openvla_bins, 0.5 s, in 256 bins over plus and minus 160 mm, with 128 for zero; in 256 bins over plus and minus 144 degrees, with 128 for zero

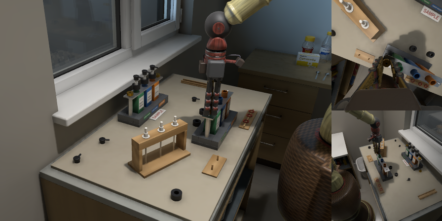R 151 -10 1086, -3 89 46, -1 -46 89, 23. Base. Camera 655, 3 -88 -47

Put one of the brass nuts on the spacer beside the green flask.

127 132 130 128 132 130 27 128 128 128
